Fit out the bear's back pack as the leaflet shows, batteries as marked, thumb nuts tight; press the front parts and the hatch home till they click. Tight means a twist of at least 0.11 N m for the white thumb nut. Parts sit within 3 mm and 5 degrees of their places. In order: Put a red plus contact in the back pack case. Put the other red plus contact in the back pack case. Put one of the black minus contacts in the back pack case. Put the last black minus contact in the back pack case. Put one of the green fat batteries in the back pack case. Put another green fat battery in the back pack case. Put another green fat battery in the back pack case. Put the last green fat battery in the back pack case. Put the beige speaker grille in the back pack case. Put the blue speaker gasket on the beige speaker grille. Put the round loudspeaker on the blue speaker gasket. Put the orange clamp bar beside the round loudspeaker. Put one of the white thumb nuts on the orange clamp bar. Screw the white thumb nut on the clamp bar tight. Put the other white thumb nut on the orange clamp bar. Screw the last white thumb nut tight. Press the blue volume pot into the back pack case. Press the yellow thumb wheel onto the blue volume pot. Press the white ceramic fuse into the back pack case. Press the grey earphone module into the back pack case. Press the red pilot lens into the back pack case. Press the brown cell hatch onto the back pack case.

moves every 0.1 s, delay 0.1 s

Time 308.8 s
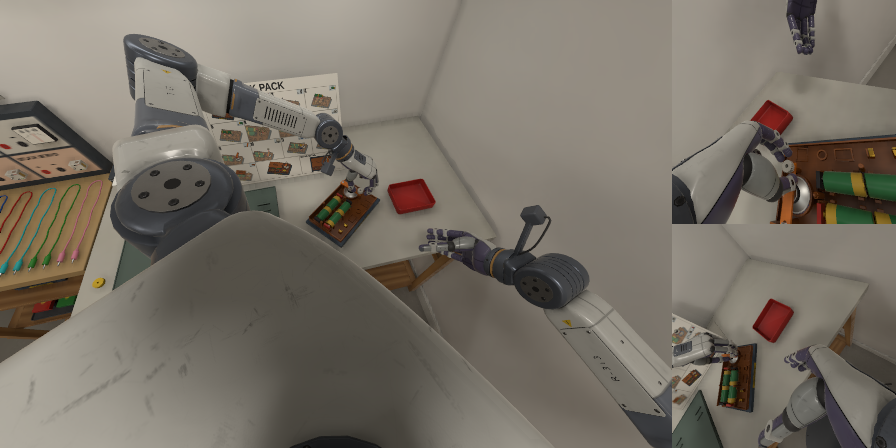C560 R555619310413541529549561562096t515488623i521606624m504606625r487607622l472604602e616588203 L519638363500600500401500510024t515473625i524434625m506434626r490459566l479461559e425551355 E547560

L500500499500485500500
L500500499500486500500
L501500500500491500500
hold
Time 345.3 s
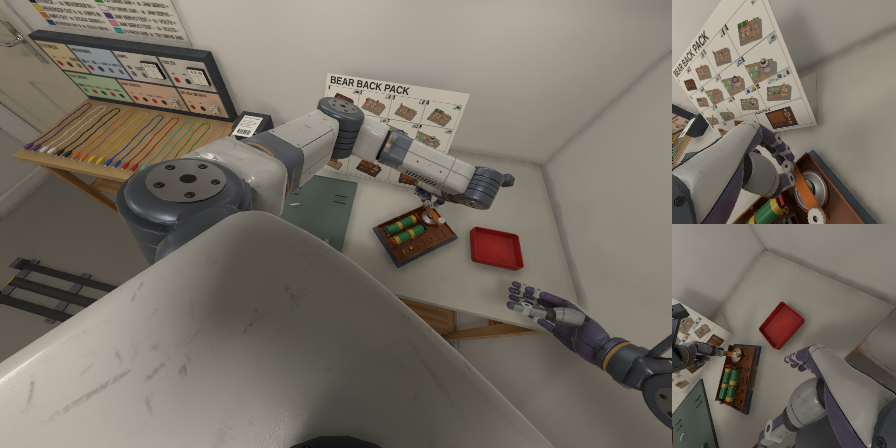C560 R595619278426541553566560546096t515488623i521606624m504606625r487607622l472604602e614569159 L571639352500600500522500402012t516468625i524443626m506440626r490460566l478461559e499574353 E547560

L500500500500554499500i499505498r500500497
L500500500500554499500t500486495i499505498m500507497r500500497l501500497e459481517
L500500500500551500500t499484495i499506498m499508497r500500497
L500499500500547500500t499483494i498507498r500500497l500500498
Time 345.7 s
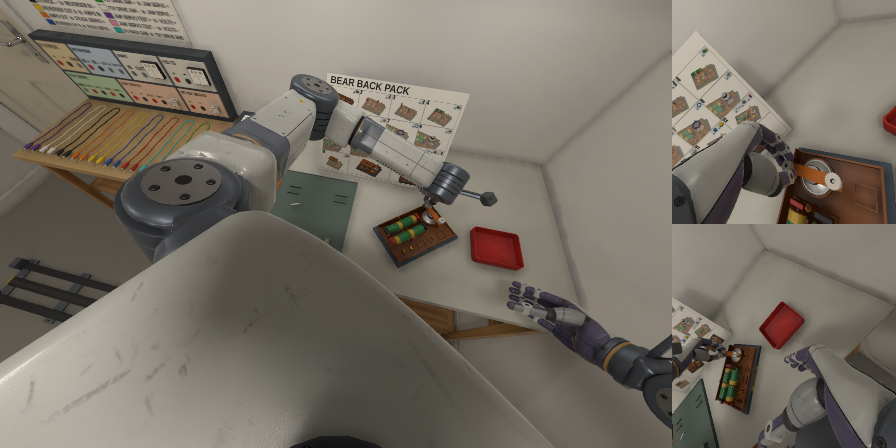C560 R595619278426541553566560546096t515488623i521606624m504606625r487607622l472604602e615569159 L571639352500600500453500412009t517466624i524443625m506442625r490460562l479461556e485567361 E547560

L500499500500542499500m500508496r500500497l500500498e475485507
L500499500499538499500l500500498
L500500500499534499500t498483494i499507497r500499497l500499498
L501500500499529499500
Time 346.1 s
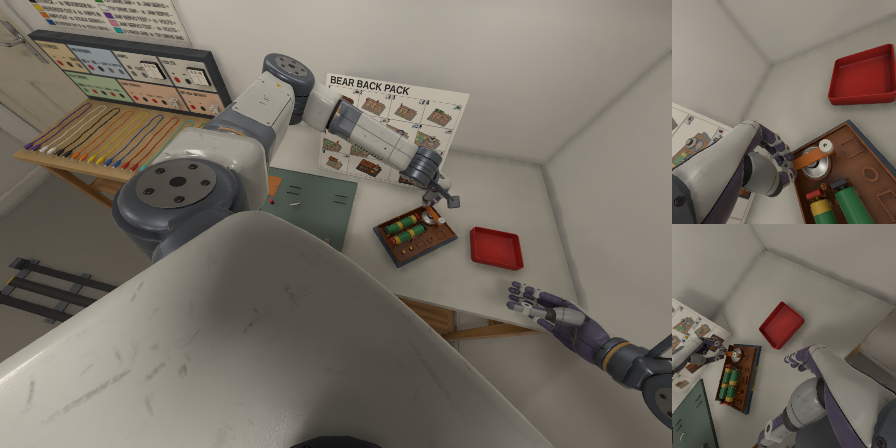C560 R595619278426541553566560546096t515488623i521606624m504606625r487607622l472604602e614569159 L571639351500600500411500455008t517465624i523442625m506441625r490460559l479461553e474561364 E547560

L501499500500525500500
L501499500500522500500r499499499l500499499e504480502
L501500500500520500500
L501499500500517500500
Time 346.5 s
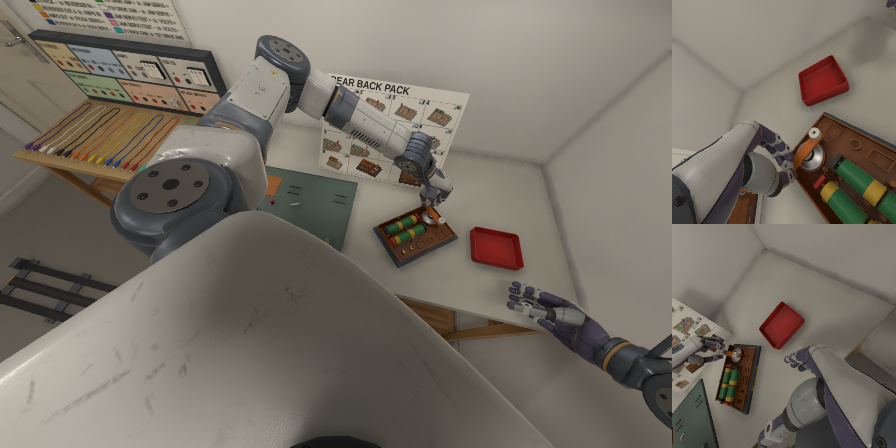C560 R595619278426541553566560546096t515488623i521606624m504606625r487607622l472604602e614569159 L571639351500600500400500491008t516465624i524443625m506441625r490459557l478460552e474554365 E547560

L500499500500515500500r500498499l500499499
L501499500500515500500
L501500500500516500500
L501499500500517500500
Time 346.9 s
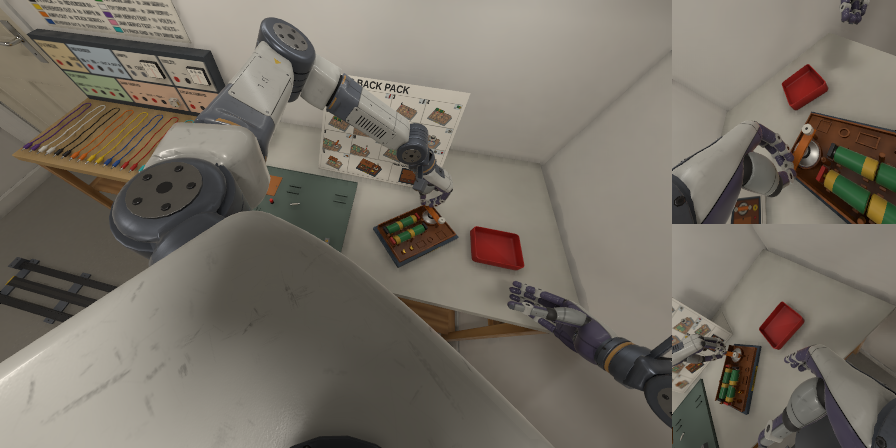C560 R595619278426541553566560546096t515488623i521606624m504606625r487607622l472604602e614569159 L570638352500600500401500514008t516465624i524443625m506441625r490457556l478458551e476550365 E547560

L501499500500519500500
L501500500500522500500
L501500500500525500500e505518497
L501499500500529500500
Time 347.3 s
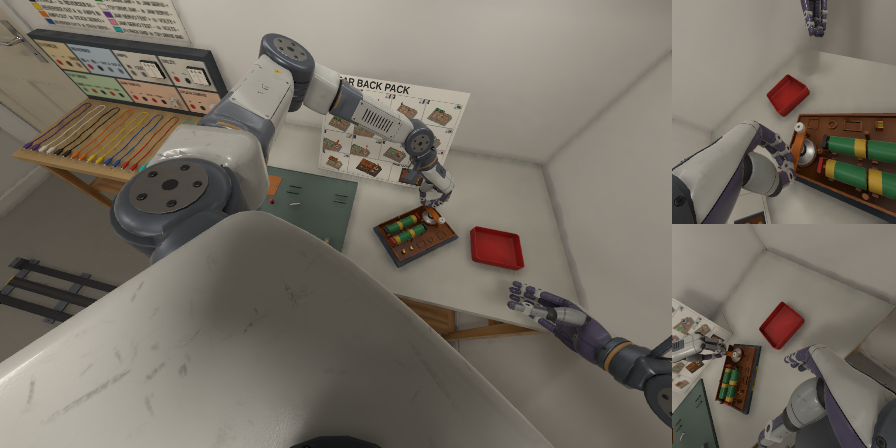C560 R595619278426541553566560546096t515488623i521606624m504606625r487607622l472604602e614569159 L570638352500600500408500539008t516466624i524443625m507442625r490457556l478458551e475556364 E547560

L501499500500533500500
L501500500499536500500
L501500500500540500500e532510491
L501499500500543500500
